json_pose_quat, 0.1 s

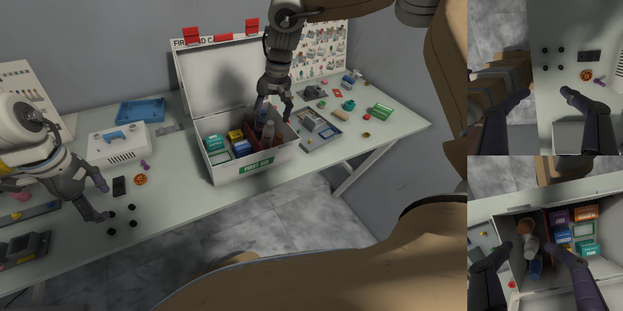R 451 -291 177, -7 7 -100, 23 97 5, 52, tips 0 -63 146, 0 6 145. L 357 177 173, 0 0 -100, 100 0 0, 49, tips 0 33 146, 0 -32 146. Base. Camera 88 -29 565, 56 -23 -80, -38 -92 0
{"right": {"position": [0.451, -0.291, 0.177], "rotation": [0.039, -0.113, -0.992, -0.028], "gripper": 0.052, "thumb": [0.000, -0.063, 0.146], "index": [0.000, 0.006, 0.145]}, "left": {"position": [0.357, 0.177, 0.173], "rotation": [0.001, 0.706, 0.709, 0.001], "gripper": 0.049, "thumb": [0.000, 0.033, 0.146], "index": [0.000, -0.032, 0.146]}, "base": [0.000, 0.000, 0.000]}

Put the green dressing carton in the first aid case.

{"right": {"position": [0.451, -0.311, 0.176], "rotation": [0.025, -0.030, -0.999, -0.021]}, "left": {"index": [0.000, -0.033, 0.146]}}
